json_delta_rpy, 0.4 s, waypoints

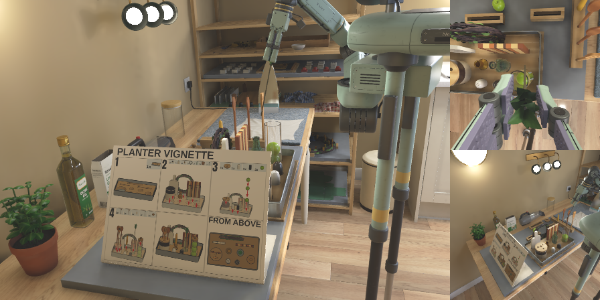R 553 -43 431, 20 24 -95, 35 -92 -16, 25. Base. Camera -116 1152 625, 56 -74 -37, -81 -58 -7

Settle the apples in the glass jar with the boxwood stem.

{"arm": {"position": {"x": -44.2, "y": 2.6, "z": 1.9}, "rotation": {"roll": 1.1, "pitch": 0.6, "yaw": 2.1}, "grip": 0.11}, "base": {"forward": 0.0, "left": 0.1, "turn_left": 0.0}}
